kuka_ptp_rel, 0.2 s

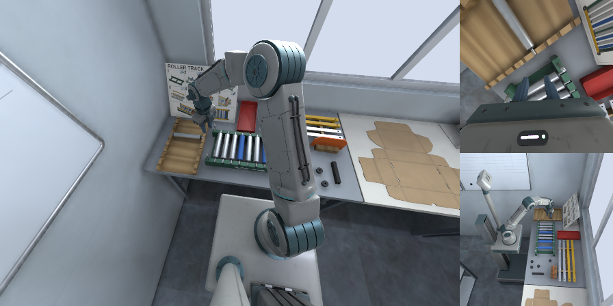R joints -22 40 25 94 -20 51 -6, 484 346 135, 0 0 -100, 87 -49 0, 32. Torso joints 555. Base. Camera -8 159 732, 52 7 -85, 14 -99 0

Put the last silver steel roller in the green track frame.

PTP_REL {A1 -3.80, A2 5.73, A3 2.18, A4 -10.07, A5 -2.97, A6 5.19, A7 -7.94}
